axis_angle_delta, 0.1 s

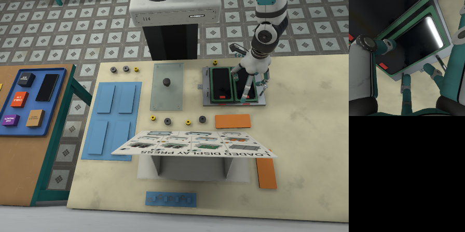R 302 346 64, 0 0 -100, 0 100 0, 72, tips 0 -44 146, 112 -36 130, 26 36 146, -26 36 147, -112 -36 130. Base. Camera 759 119 739, -39 -10 -92, -3 99 -10

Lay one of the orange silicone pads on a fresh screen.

position: 0.8 -0.3 2.4; rotation: -0.01 0.01 1.00 4.5; gripper: 6.6; thumb: 0.0 0.5 -0.1; index: -0.2 0.0 0.2; middle: -0.2 -0.4 -0.1; ring: 0.3 -0.4 -0.1; little: 0.2 0.1 0.2
base: 0.0 0.0 0.0
